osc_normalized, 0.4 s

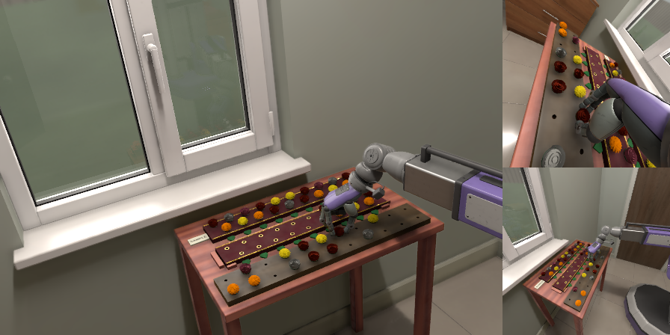R 605 364 36, 0 0 -100, 28 96 0, 22, tips 15 27 122, 24 65 123, 7 65 123, -9 32 78, -18 32 70. Camera -427 711 804, 88 -11 -46, -19 -97 -12

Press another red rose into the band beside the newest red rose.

[0.014, 0.000, 0.103, 0.000, 0.000, 0.000, 0.88, 0.004, 0.034, -0.012, -0.002, -0.025, -0.008, -0.001, -0.021, -0.005, 0.001, -0.008, -0.024, 0.005, -0.007, -0.038]
